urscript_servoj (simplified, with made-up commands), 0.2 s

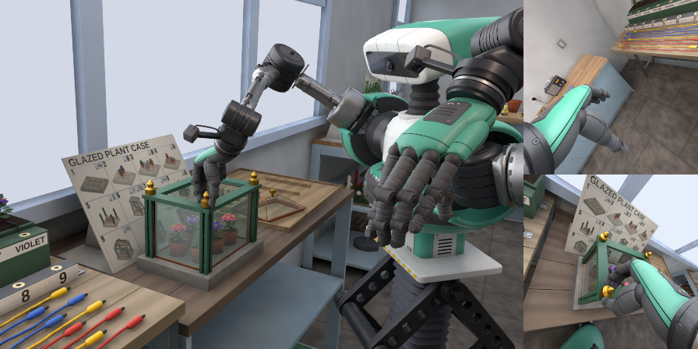R joints 127 15 -117 96 95 -99 135, 480 -76 213, 0 -1 -100, 42 -91 1, 21, tips 15 28 124, 23 65 126, 6 63 125, -10 43 55, -22 42 51. L joints 72 125 -36 121 102 -80 30, 300 485 372, 0 1 -100, -91 -42 0, 96, tips 15 12 123, 21 -106 124, 4 -106 125, -13 -107 122, -28 -104 102. Torso joints 288. Base. Camera 562 937 550, -19 -95 -26, -98 18 5
right: servoj([2.2209, 0.2647, -2.0344, 1.6787, 1.6550, -1.7298, 2.3633])
right: rq_move(200)
right: set_thumb([0.015, 0.028, 0.124])
right: set_index([0.023, 0.065, 0.126])
right: set_middle([0.006, 0.063, 0.125])
right: set_ring([-0.010, 0.043, 0.055])
right: set_little([-0.022, 0.042, 0.051])
left: servoj([1.2568, 2.1860, -0.6215, 2.1065, 1.7753, -1.4033, 0.5289])
left: rq_move(0)
left: set_thumb([0.015, 0.012, 0.123])
left: set_index([0.021, -0.106, 0.124])
left: set_middle([0.004, -0.106, 0.125])
left: set_ring([-0.013, -0.107, 0.122])
left: set_little([-0.028, -0.104, 0.102])
set_torso([0.288])
set_base([0.000, 0.000, 0.0000])

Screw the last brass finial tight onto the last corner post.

right: servoj([2.2536, 0.3905, -2.0221, 1.8533, 1.5003, -1.5798, 2.1062])
right: rq_move(191)
right: set_thumb([0.015, 0.026, 0.124])
right: set_index([0.023, 0.067, 0.126])
right: set_middle([0.006, 0.065, 0.125])
right: set_ring([-0.011, 0.043, 0.055])
left: servoj([1.2573, 2.1871, -0.6212, 2.1095, 1.7752, -1.4032, 0.5309])
